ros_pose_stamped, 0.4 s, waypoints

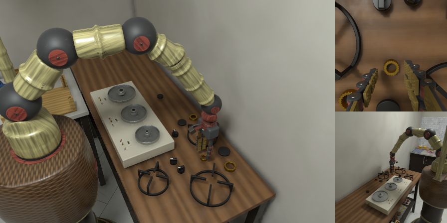R 686 -6 59, -1 0 -100, -19 98 0, 48. Base. Camera 310 -748 1008, 20 73 -66, 96 -27 -1
pose: {position: {x: 0.6857, y: -0.0063, z: 0.0592}, orientation: {x: 0.095, y: -0.995, z: 0.000, w: 0.007}}
gripper: {position: 0.0477}
base: {forward: 0.0000, left: 0.0000, turn_left: 0.000}

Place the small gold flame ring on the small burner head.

pose: {position: {x: 0.6860, y: -0.0057, z: 0.0264}, orientation: {x: 0.095, y: -0.995, z: 0.001, w: 0.002}}
